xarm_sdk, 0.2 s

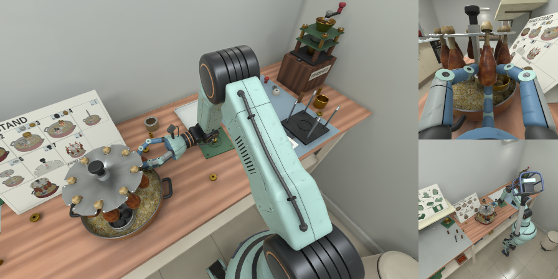R 436 177 126, -3 100 3, 85 4 -52, 37, tips 0 -27 146, 21 12 146, -24 14 146. Base. Head -32 52. Camera 36 170 670, 52 -33 -79, -53 -85 0
arm.set_servo_cartesian([435.6, 176.9, 125.8, -86.9, -58.6, -1.0])
arm.set_gripper_position(218)
arm.move_thumb(0.0, -27.2, 146.1)
arm.move_index(21.2, 11.9, 146.3)
arm.move_middle(-23.5, 13.6, 146.0)
base.move(0.0, 0.0, 0.0)
head.move(-32.0, 51.9)

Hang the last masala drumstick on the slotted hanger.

arm.set_servo_cartesian([435.7, 176.7, 125.5, -86.9, -58.6, -1.0])
arm.set_gripper_position(130)
arm.move_thumb(0.0, -20.2, 144.1)
arm.move_index(13.3, 6.9, 143.3)
arm.move_middle(-15.5, 8.6, 143.0)
base.move(0.0, 0.2, 0.0)
